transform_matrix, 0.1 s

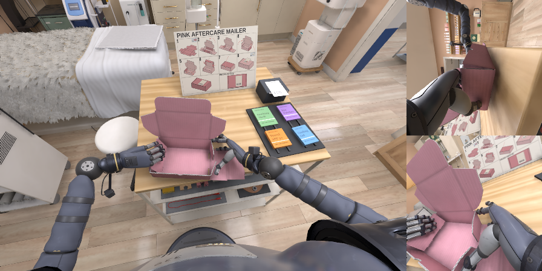R 432 -86 923, 9 89 -45, 99 -12 -3, 96, tips 13 -37 106, 21 109 123, 4 153 102, -13 131 104, -26 86 109. L 463 119 926, 67 -49 -56, 37 87 -32, 22, tips 14 -26 125, 21 -64 125, 5 -61 127, -13 -59 123, -27 -58 109. Base. Head -8 54. Camera 121 -9 1481, 58 -8 -81, -14 -99 0
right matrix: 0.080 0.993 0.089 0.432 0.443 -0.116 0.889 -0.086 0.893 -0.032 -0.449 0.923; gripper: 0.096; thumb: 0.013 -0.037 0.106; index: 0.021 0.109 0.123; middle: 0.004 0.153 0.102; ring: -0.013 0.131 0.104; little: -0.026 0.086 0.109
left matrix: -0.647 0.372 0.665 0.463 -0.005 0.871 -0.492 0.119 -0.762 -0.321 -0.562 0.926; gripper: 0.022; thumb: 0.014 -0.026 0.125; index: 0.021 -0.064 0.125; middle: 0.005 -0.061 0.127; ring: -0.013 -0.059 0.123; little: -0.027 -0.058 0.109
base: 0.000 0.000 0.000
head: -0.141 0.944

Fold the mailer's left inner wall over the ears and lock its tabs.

right matrix: 0.168 0.985 0.046 0.433 0.424 -0.114 0.898 -0.086 0.890 -0.132 -0.437 0.926; index: 0.021 0.111 0.123; ring: -0.012 0.131 0.104; little: -0.028 0.087 0.107
left matrix: -0.644 0.454 0.615 0.463 0.047 0.826 -0.561 0.115 -0.763 -0.333 -0.554 0.923; gripper: 0.025; thumb: 0.014 -0.025 0.124; index: 0.021 -0.067 0.124; middle: 0.006 -0.065 0.126; ring: -0.013 -0.064 0.123; little: -0.027 -0.062 0.109
